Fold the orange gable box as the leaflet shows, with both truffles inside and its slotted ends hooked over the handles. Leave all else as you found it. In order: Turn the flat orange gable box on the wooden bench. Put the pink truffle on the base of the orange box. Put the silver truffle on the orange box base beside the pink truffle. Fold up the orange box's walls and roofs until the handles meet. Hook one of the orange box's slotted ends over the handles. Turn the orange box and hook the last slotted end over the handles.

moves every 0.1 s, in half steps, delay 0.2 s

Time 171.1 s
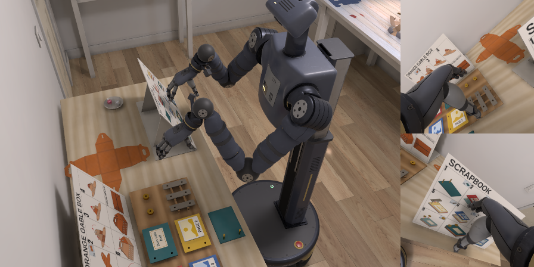C545 R483762574500600500403500478096t515488623i521606624m504606625r487607622l472604602e534775623 L477760492500600500597500522096t515512623i521394624m504394625r487393622l472396602e545774479

hold
R500496500 L500496500
R500484500e500484500 L500484500e500484500
R500468500e501466502 L500468500e500466500
R500454500e497456500 L500454500e497456500
R503448500e492456497 L503448500e493454501
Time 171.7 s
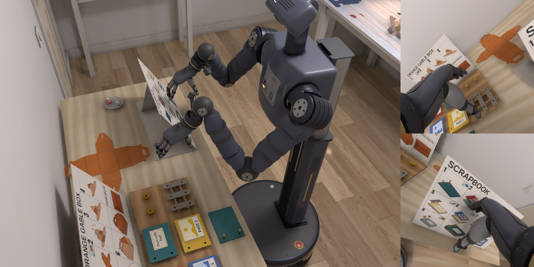C545 R482760574500600500403500478096t515488623i521606624m504606625r487607622l472604602e533774623 L477757492500600500597500522096t515512623i521394624m504394625r487393622l472396602e544773479

R500452500e493456498 L502452499e496456501
R500460500e500460500 L499460498e500460500
R500462500e500460500 L500462500e500460500
R500460500e500460500 L501460502e500460500
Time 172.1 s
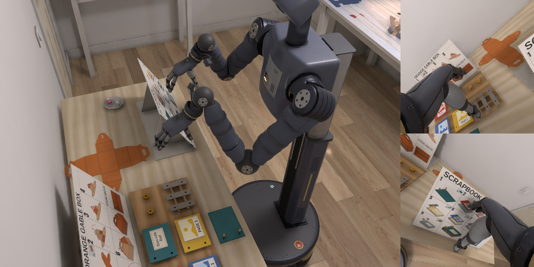C545 R483749574500600500402500478096t515488623i521606624m504606625r487607622l472604602e532764623 L477746492500600500597500522096t515512623i521394624m504394625r487393622l472396602e543763479

R500460500e502460499 L500460500e502460499
R500462500e504460502 L500462500e503460500
R500470500e512462505 L502472499e510466499
R500484500e511478504 L500484500e510480499
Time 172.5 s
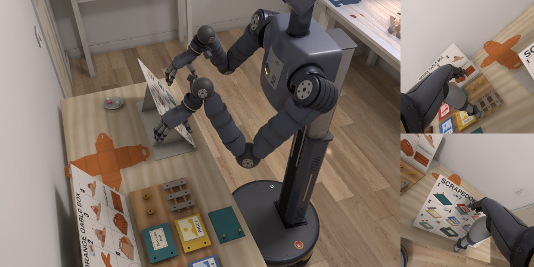C545 R483740574500600500403500478096t515488623i521606624m504606625r487607622l472604602e532755622 L477737492500600500598500522096t515512623i521394624m504394625r487393622l472396602e543754479

L500496500
hold
hold
hold
